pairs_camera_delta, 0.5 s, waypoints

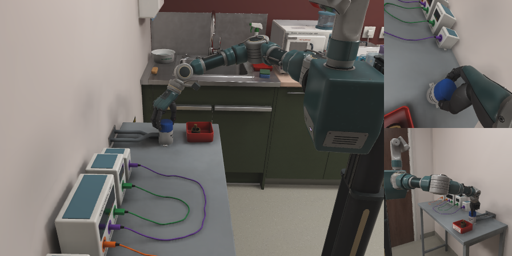R -107 -15 1358, -2 89 46, -76 29 -58, 51, tips 16 15 125, 24 81 125, 6 81 125, -10 42 57, -22 41 52. Base. Camera 685, 2 -89 -45

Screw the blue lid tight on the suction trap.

position x=-1 y=+0 z=+0 rotation rx=-1.0 ry=+32.9 rz=+16.7 grip=-15 thumb thumb_x=+3 thumb_y=+34 thumb_z=-9 index index_x=-3 index_y=-19 index_z=-3 middle middle_x=+0 middle_y=-16 middle_z=-4 ring ring_x=-1 ring_y=+1 ring_z=-1 little little_x=+0 little_y=+0 little_z=+0 | base forward=+0 left=+0 turn_left=+0.0
